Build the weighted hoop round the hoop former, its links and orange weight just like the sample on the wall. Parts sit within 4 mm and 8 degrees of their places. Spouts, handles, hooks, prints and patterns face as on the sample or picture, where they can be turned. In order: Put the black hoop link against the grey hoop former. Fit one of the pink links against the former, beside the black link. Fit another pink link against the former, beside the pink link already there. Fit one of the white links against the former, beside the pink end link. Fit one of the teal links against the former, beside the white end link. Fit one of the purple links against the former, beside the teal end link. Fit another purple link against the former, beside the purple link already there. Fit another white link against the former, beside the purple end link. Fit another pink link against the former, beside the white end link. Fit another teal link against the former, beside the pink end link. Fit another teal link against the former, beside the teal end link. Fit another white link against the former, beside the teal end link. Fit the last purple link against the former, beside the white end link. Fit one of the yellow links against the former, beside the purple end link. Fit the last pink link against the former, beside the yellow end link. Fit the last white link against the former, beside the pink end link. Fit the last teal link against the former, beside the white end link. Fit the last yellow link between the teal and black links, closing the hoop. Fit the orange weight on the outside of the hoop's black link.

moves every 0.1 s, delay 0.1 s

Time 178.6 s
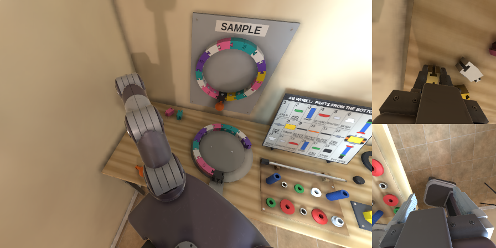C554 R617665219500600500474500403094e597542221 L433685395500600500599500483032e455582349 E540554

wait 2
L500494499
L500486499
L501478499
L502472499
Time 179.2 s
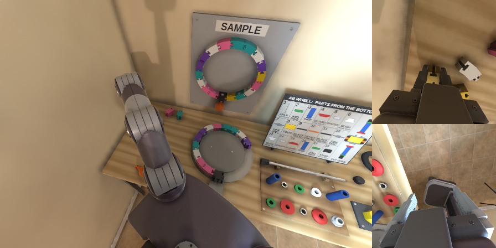C554 R617665219500600500474500403094e597542221 L433681395500600500599500483032e456578348 E540554

L507471497
L517475494
L529483490500499500500
L541489486500498500500
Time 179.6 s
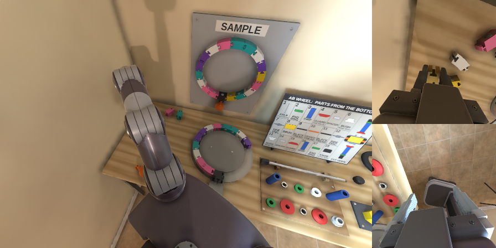C554 R617665219500600500474500403094e597542221 L439671394500600500599500484032e461569344 E540554

L552493483500498500500
L560497480500497499500
L563499479499497499500
L564499478499498499500
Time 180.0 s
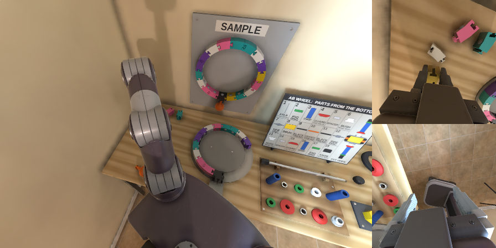C554 R617666219500600500474500403094e597542221 L461669387499600501599501488032e474560340 E540554

L564500478499498499500
L564500479500497499500
L564500479500497499500
L565499479500497498500
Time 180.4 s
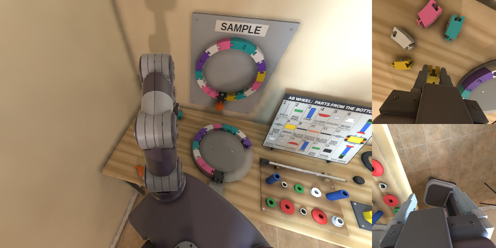C554 R617666219500600500474500403094e596542221 L488669378499600501600502491032e489556336 E540554

L565499479499497498500
L564500479499498499500
L564500479499498499500
L565500478500497498500
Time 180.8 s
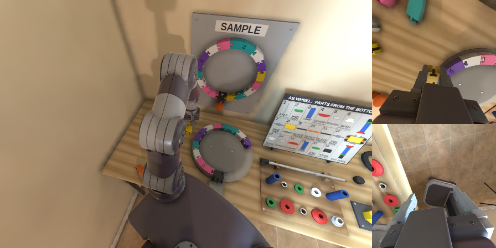C554 R617666219500600500474500403094e596542221 L511669370499600500600501495032e500555333 E540554

L565500479500497498500
L564500479500497499500
L564499479499498499500
L564499479499498498500
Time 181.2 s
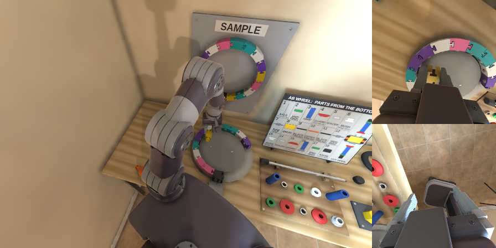C554 R617666219500600500474500403094e596542221 L542669361498600501600502499032e519557326 E540554

L565500479499497498500
L564500478500497499500
L562500479500498499500
L558501481499498498500
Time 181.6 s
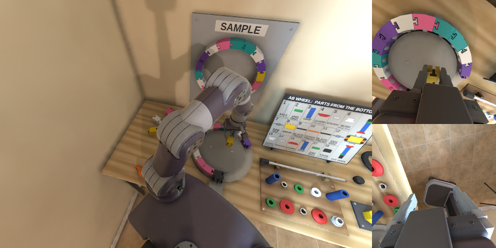C554 R617666219500600500474500403094e596542221 L568669352498600501600502503032e533563321 E540554

L550504483499498498500
L540506487500498499500
L529508491
L519508494500499499500
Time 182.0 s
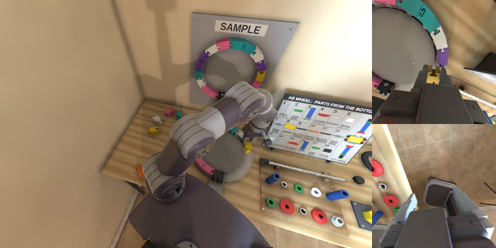C554 R617666219500600500474500403094e596542221 L588671345499600500600501506032e543571318 E540554

L510506497
hold
hold
hold
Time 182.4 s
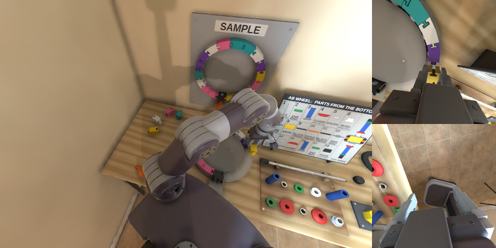C554 R617666219500600500474500403094e596542221 L592673344500600500600500506032e545573318 E540554

hold
hold
L498499500
hold
L498499500
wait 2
